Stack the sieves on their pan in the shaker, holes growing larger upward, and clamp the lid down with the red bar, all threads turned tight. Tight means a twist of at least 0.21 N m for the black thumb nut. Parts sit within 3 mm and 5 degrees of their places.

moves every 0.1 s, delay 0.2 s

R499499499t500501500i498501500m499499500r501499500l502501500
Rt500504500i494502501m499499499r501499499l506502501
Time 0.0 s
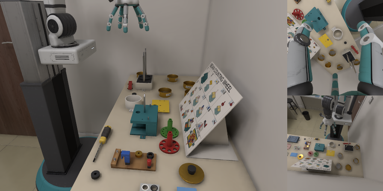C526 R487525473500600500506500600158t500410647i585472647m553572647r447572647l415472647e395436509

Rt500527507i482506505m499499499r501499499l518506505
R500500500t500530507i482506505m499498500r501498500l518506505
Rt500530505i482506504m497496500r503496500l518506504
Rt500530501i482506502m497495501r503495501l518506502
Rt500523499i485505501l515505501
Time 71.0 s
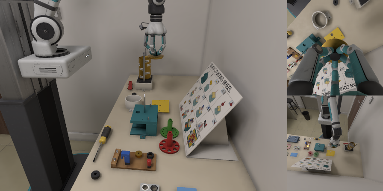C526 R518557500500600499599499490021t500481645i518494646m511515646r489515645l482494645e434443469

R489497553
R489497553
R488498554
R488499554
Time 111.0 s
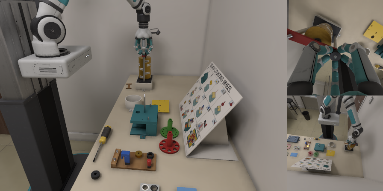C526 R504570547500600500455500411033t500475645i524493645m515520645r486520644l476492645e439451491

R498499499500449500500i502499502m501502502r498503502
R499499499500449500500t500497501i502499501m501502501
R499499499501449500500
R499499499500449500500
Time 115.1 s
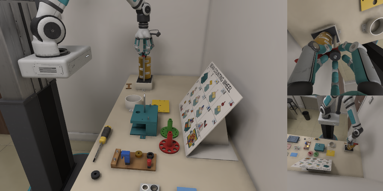C526 R504570547500600500402500480035t500475646i524492647m515520647r485520647l475492647e439452491

R499499499500503500500t500504500m497496500
R499499499500507500500t500501500i499500500m499499500r501499500l501500500
R499499499500524500500t500504498i492503496m495494496r504494496l507502496
R499499499500542499500t500508495i486505492m492489492r508489492l513504492
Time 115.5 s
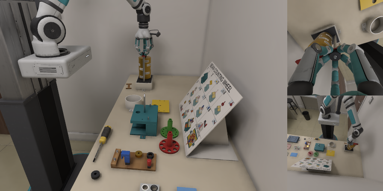C526 R504570547500600500401500486027t500478646i521493647m513517647r488517647l479493647e439452491

R499499499500550499500t500507496i488504493m492490493r507490494l511503494
R499498499501551500500t500509495i485505491m490488491r509488492l515504492
R499497499501551500500t500513493i480507487m486484488r512483488l520506488
R499497499500551500500t500516491i476508485m484481485r514480485l523508485
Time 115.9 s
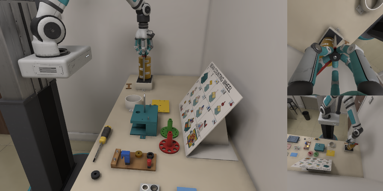C526 R504571547500600500416500554023t500480645i519494646m513515645r489516645l480494645e439452491

R499497499500551500500t500518489i474509482m483479482r516478482l526509482
R499497499500552500500i474508482
R499497499500552500500
R499497499500551500500t500517490m482480482l525509483
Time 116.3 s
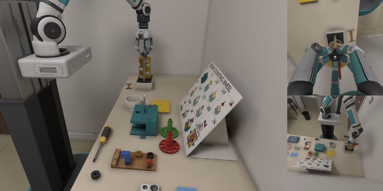C526 R504571547500600500489500599022t500481645i518494645m513514645r489515645l481494645e439452491

R499497499500551500500
R499497499500551500500
R499497499500551500500
R499497499500551500500
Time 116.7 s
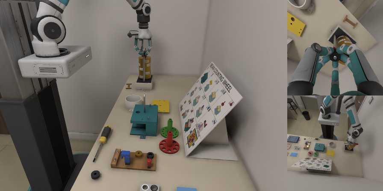C526 R504571547500600500562500578022t500481645i518494645m513514645r489515645l481494645e439452491

R498497499500552500500
R498497499500552500500
R499497499500551500500
R499497499500551500500
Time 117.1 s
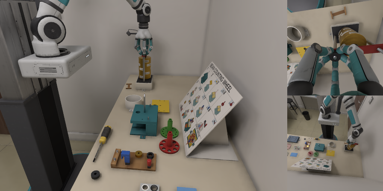C526 R504571547500600500598500520022t500481645i518494645m513514645r489515645l481494645e439452491

R498497499500551499500
R498497499500551499500
R499497499501551500500
R499497499501551500500i474507482m481481482l525510483
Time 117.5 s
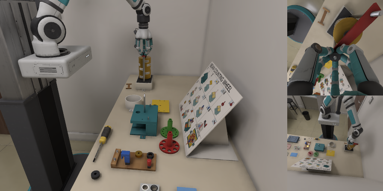C526 R504571547500600500584499445022t500481645i518494645m513515645r489515645l481494645e439452491

R498496499500552500500
R498496500500552500500
R499497500500551500500
R499496499500551500500
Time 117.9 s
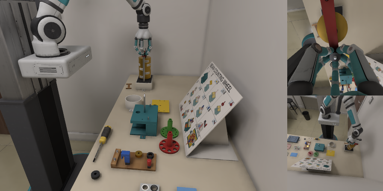C526 R504571547500600500520500402022t500481645i518494645m512515645r489516645l481494645e439452491

R499496499500551500500
R499496499500548500500
R498496499501530499500
hold
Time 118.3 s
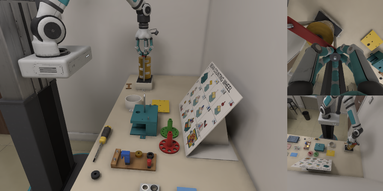C526 R504571547499600500446499416022t500481645i518494645m512515645r489515645l481494645e439452491

R499496500500501500500
hold
hold
Rt500513493i480505488m485485488r512482488l519508488
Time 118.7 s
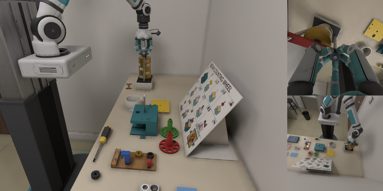C526 R504571547500600500439500421022t500481645i518494645m513515645r489516645l481494645e439452491

Rt500504498i493502497m494495497r504494497l507503497
R499496499500499500500t500499500i501500500m500501500r500501500l499500500
hold
R499497499500499500500t500500499i500500499m500500499r500500499l500500499
R499498499500498500500t500499499i500500499m500500499r500500499l500500499
R499499499500497500500t500497499i502499499m501501499r499501499l498499499
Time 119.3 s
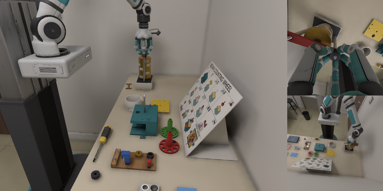C526 R504570547500600500440500420027t500479645i520494646m514517646r488518646l479494646e439452491

R499499499500493500500t500496500i504498499m502503499r497503499l496498499
R499498499500476500500l496499500
R499499499501458500500i503499501
R499499499501450500500t500498501i503499501m501503501r498503501l498499501
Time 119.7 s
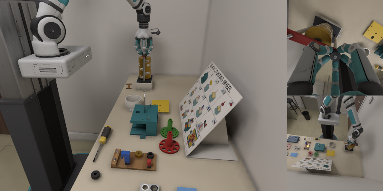C526 R504570547500600500456500410033t500475644i523492645m515519645r486520645l476492645e439452491

R499499498500449499500t500497502l498499502
R498499498500449499500i502499501m501503502r498502502
R498499499500449500500t500498501m501502501l498499501
R499499499500448500500r499501501
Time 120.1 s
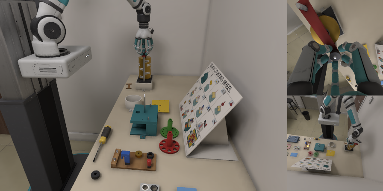C526 R504570547500600500522500402038t500473646i526492646m516521646r484522645l474492646e439451491

R499499499500448500500t500499500i501500500m500501500
R499499499500449500500i501500500
R499499499500449500500
R499499499500449500500
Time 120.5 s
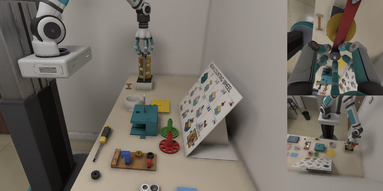C526 R504570547500600500585500447041t500472646i527491646m517523647r483523647l473491647e439451491

R499498499500449500500
R499498499500449500500
R499499499500449500500
R499499499500448500500
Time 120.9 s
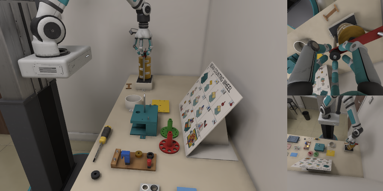C526 R504570547500600500595500533041t500471646i527491646m517523647r483523647l473491647e439451491

R499499499500448500500
R499499499500449500500
R499499499500449500500
R499499499500449499500
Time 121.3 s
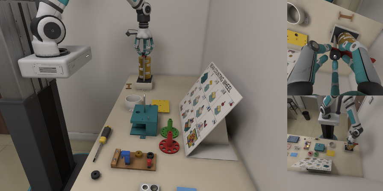C526 R504570547500600500552500586041t500471646i527491646m517523647r483523647l473491647e439452491

R499499499500449499500
R498498499500449500500
R498499499500449500500
R499499499500449500500
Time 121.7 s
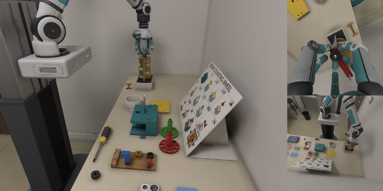C526 R504570547500600500476500597041t500471646i527491646m517523647r483523647l473491647e439451491

R499499499500448500500
R499499499500448500500
R499499499500449500500
R499498499500449500500
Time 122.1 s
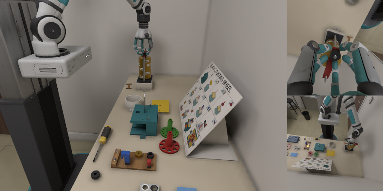C526 R504570547500600500414500551041t500471646i527491646m517523647r483523647l473491647e439452491

R499499499500452500500
R499499499501471500500
R499499499501490500500
hold
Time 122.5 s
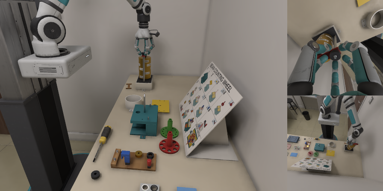C526 R504570547500600500402500481041t500471646i527491646m517523647r483523647l473491647e439452491

hold
R499499499500501499500t500501500i499500500m499499500r501498500l501501500
Rt500504500i496501500m497496500r503496500l505502500
R498498499500501500500r503496500
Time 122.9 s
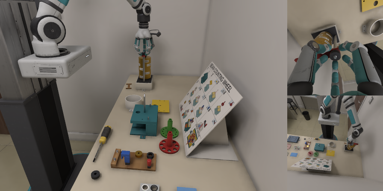C526 R504570547500600500402500478041t500471646i527491646m517523647r483523647l473491647e439451491

R499498499500502500500t500504500i496502500m497496500r503496500l505501500
R499499499500503500500t500504500i496502500m497496500r503496500l505501500
R499499499500507500500t500504500i496502500m497496500l505501500
R499499499500525500500t500501500i499500500m499499500r501499500l501501500
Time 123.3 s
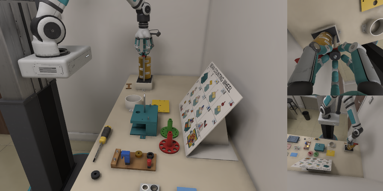C526 R504570547500600500402500481030t500476646i523493647m513519647r487518647l478493647e439451491

R499499499500543500500t500505498i492502497m495493496r505493496l508503496
R499499499500550500500t500510495i485504492m490487491r510486491l515505491
R499499499500551500500t500513492i482506489m488484488r511482488l519506488
R499498499500551500500t500513493i483506489r511482488l519505489
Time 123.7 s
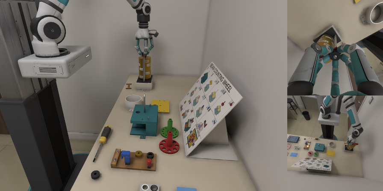C526 R504570547500600500406500535025t500479646i519494646m512516646r489517646l481494646e439452491

R499498499500552500500t500513493i483507489m488485489r510481488l519505489
R499498499500552500500t500515491i480508487m486482486r511478485l522506486
R499498499500551500500t500516491i479509486r512477484l524506485
R499498499500551500500m486481486
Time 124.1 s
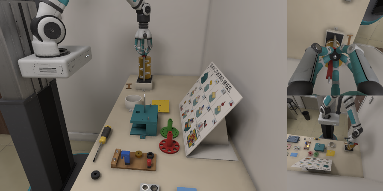C526 R504571547500600500451500587023t500480645i518493645m512515645r490517646l481495645e439452491

R499497499500552500500t500516490m485481485r512477483
R499497499500552500500
R499497499500552500500
R499497499500551500500t500517490i478510485r511476483l525506484
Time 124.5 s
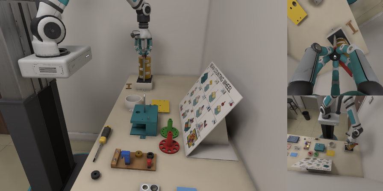C526 R504571547500600500527500596023t500480645i518493645m512515645r490516646l482495645e439452491

R499497499500551500500t500518490i477510484m485480484r511475482l526506483
R499497499500552500500
R499497499500552500500i477511484r512475482
R499497499500552500500
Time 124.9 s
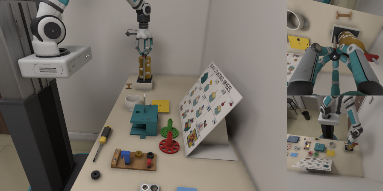C526 R504571547500600500592500539022t500480645i518493645m511515645r490516646l482494645e439452491

R499497499500551499500
R499497499500551499500i478510484m486481485r511475482l525506483
R499497499501552500500
R499497499501552500500
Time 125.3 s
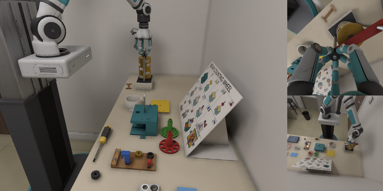C526 R504571547500600499596500472022t500480645i518494645m511515645r490516646l482494645e439452491

R498497499500551500500t500517490i479510485m487481486r511475483l525506484
R498497499500551500500
R498497499500552500500
R498497499500552499500
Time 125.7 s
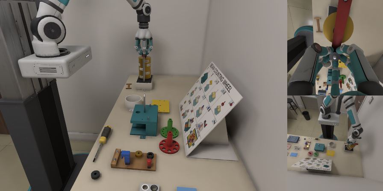C526 R504571546500600500547500412023t500480645i518494645m511515645r489516646l482494645e439452491

R499497500500552499500
R499497500500551500500
R499497500500548500500
R499497500500530500500m488480486r510475483l524507485
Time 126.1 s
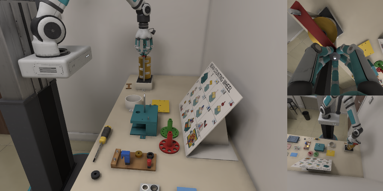C526 R504571546500600500470500405023t500480645i518494645m511515645r489516646l482493645e439452491

hold
hold
R499497500501500499500
hold
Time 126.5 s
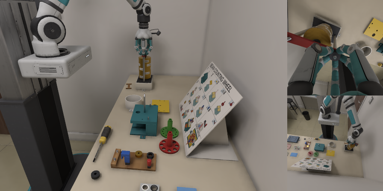C526 R504571546499600500438499422023t500480645i518494645m511515645r489515646l482493645e439452491

hold
R499497500500499500500t500514492i483507489m491485490r510482488l518506489
Rt500505498i494502497m497494497r503493497l507502497
R499497500500499500500t500499500i501500500m501500500r499500500l499500500
Rr499500500
R499498500500498500500t500499499m500500499r499500499
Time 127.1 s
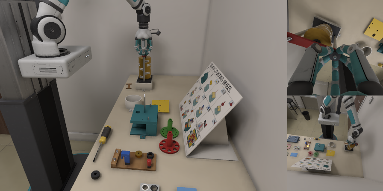C526 R504571546500600500438500422024t500479646i519494645m511516646r489516646l481493646e439452491

Ri500500499m500500499l500500499
R499498499500497500500t500497500i502499499m501501499r498501499l497499500
R499498499500493500500t500496500i504498499m502502499r497503499l496498500
R499499499500476499500m502502499
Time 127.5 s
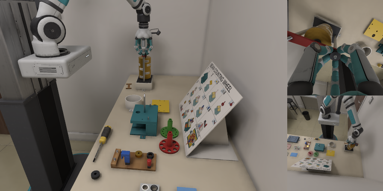C526 R504570547500600500440500420029t500477645i521494645m513518646r487518646l480493645e439452491

R498499499500458500500t500499500i502499500r499502500l498499500
R498499498500450500500i501500501m501502500r499501501l498500500
R499499498500449500500t500499501i502499501m502502501r499502501l498500500
R499499499500449500500t500498501i502499502l497500501
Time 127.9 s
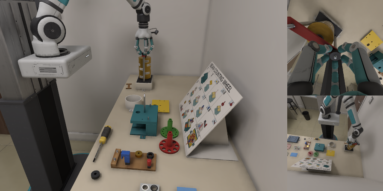C526 R504570547500600500491500400035t500474645i524492645m514520645r485521646l476491646e439451491

R499499499500449500500i502499501m502502501
R499499499500449500500t500498501i502499501
R499499499500449500500r499501500
R499499499500449500500
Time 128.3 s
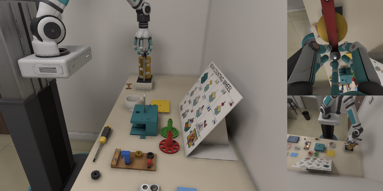C526 R504570547500600500564500423039t500473646i526491646m516522646r484522646l474492646e439451491

R499499499500449500500
R499499499500448500500
R499499499500448500500
R499499499500449500500
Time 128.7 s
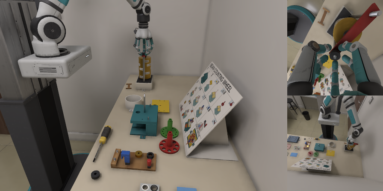C526 R504570547500600500598500481041t500472647i527491646m517523646r483523646l474492647e439451491

R499499499500449500500
R499499499500449500500
R499499499500449500500
R499498499500449500500
